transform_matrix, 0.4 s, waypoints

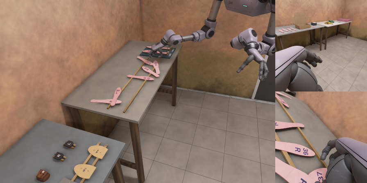R 518 -352 878, 12 -7 -99, 94 -32 14, 30, tips 16 15 108, 24 78 109, 5 43 74, -11 40 66, -27 38 59. L 328 399 1053, 58 21 -79, 28 -96 -6, 96, tips 15 12 123, 26 -105 124, 5 -106 125, -16 -106 122, -40 -102 103. Base. Camera 1152 1017 1628, -25 -77 -58, -93 37 -9
right matrix: 0.328 0.937 0.122 0.518 0.944 -0.322 -0.072 -0.352 -0.028 0.139 -0.990 0.878; gripper: 0.030; thumb: 0.016 0.015 0.108; index: 0.024 0.078 0.109; middle: 0.005 0.043 0.074; ring: -0.011 0.040 0.066; little: -0.027 0.038 0.059
left matrix: 0.769 0.275 0.578 0.328 0.185 -0.960 0.211 0.399 0.612 -0.055 -0.789 1.053; gripper: 0.096; thumb: 0.015 0.012 0.123; index: 0.026 -0.105 0.124; middle: 0.005 -0.106 0.125; ring: -0.016 -0.106 0.122; little: -0.040 -0.102 0.103
base: 0.000 0.000 0.000

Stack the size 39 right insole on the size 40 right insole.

right matrix: 0.454 0.891 0.009 0.523 0.888 -0.453 0.078 -0.320 0.073 -0.027 -0.997 0.847; thumb: 0.015 0.015 0.108; index: 0.024 0.077 0.109
left matrix: 0.769 0.275 0.577 0.328 0.185 -0.960 0.210 0.399 0.612 -0.054 -0.789 1.053
